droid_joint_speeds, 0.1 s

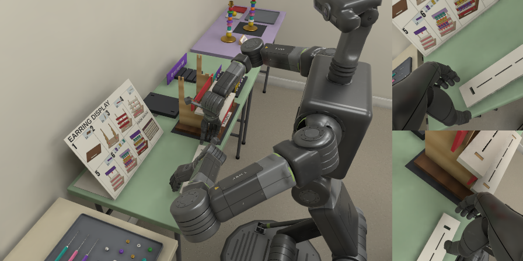R joints 77 28 -103 103 -115 87 -13, 419 -98 69, 7 38 -92, 10 -92 -38, 60, tips 15 9 124, 21 84 125, 4 84 125, -12 85 121, -27 87 109. L joints 69 46 -105 122 26 -73 97, 384 152 54, -7 -3 -100, -99 -8 7, 63, tips 15 -8 124, 21 -86 126, 4 -85 125, -13 -85 121, -27 -88 109. Torso joints 364. Base. Camera 78 832 977, 28 -70 -66, -93 -38 0

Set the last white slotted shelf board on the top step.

[-0.04, -0.02, -0.02, -0.05, -0.03, -0.04, -0.01, 0.37, 0.000, 0.000, 0.000, 0.000, 0.000, 0.000, 0.000, 0.000, 0.000, 0.000, 0.000, 0.000, 0.000, 0.000, 0.000, 0.03, 0.32, -0.10, -0.06, 0.14, 0.45, -0.16, 0.35, 0.000, 0.000, 0.000, 0.000, 0.000, 0.000, 0.000, 0.000, 0.000, 0.000, 0.000, 0.000, 0.000, 0.000, 0.000, 0.007, 0.000, 0.000, 0.00]
